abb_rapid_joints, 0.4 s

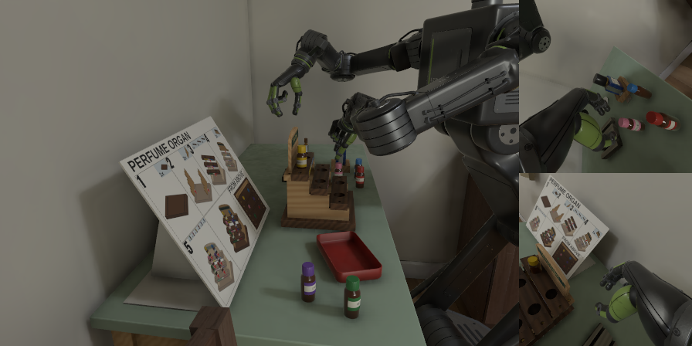R joints 70 59 -59 122 66 -75 54, 465 -178 1032, -3 20 -98, 99 17 0, 32, tips 15 23 124, 24 70 126, 6 70 126, -10 40 66, -21 39 60. L joints 65 3 -95 106 42 -43 0, 295 -222 886, 32 -28 -91, 30 94 -18, 40, tips 15 -19 124, 23 -75 125, 6 -74 125, -10 -40 66, -22 -39 60. Torso joints 431. Base. Camera 594 846 1185, -4 -95 -31, -100 5 -4
T_ROB_R: MoveAbsJ [69.9,58.8,-59.2,122.1,66.1,-74.7,54.1], vmax, fine, tool0;
T_ROB_R: g_MoveTo 31.7;
T_ROB_R: Set_thumb [14.7,23.3,124.0];
T_ROB_R: Set_index [23.7,69.9,125.6];
T_ROB_R: Set_middle [6.1,69.9,125.6];
T_ROB_R: Set_ring [-9.7,40.3,65.9];
T_ROB_R: Set_little [-21.3,38.9,59.6];
T_ROB_L: MoveAbsJ [65.0,3.4,-94.9,106.2,41.9,-42.6,-0.3], vmax, fine, tool0;
T_ROB_L: g_MoveTo 40.0;
T_ROB_L: Set_thumb [14.8,-19.5,123.9];
T_ROB_L: Set_index [23.5,-74.5,125.2];
T_ROB_L: Set_middle [6.4,-74.4,124.8];
T_ROB_L: Set_ring [-9.9,-39.8,66.5];
T_ROB_L: Set_little [-21.6,-39.3,60.1];
Set_torso [430.5];
Set_base [0.0,0.0,0.0];

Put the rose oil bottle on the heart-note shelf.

T_ROB_R: Set_index [23.8,70.1,125.6];
T_ROB_R: Set_middle [6.0,69.8,125.5];
T_ROB_R: Set_ring [-9.7,40.4,65.2];
T_ROB_R: Set_little [-21.0,39.4,59.3];
T_ROB_L: MoveAbsJ [60.8,3.5,-97.3,102.3,39.4,-38.3,-2.2], vmax, fine, tool0;
T_ROB_L: g_MoveTo 33.5;
T_ROB_L: Set_thumb [15.3,-22.5,123.9];
T_ROB_L: Set_index [23.5,-72.0,125.2];
T_ROB_L: Set_middle [6.4,-72.2,125.0];
T_ROB_L: Set_ring [-9.9,-40.4,65.5];
T_ROB_L: Set_little [-20.6,-39.3,59.1];
Set_base [-0.1,0.2,0.0];
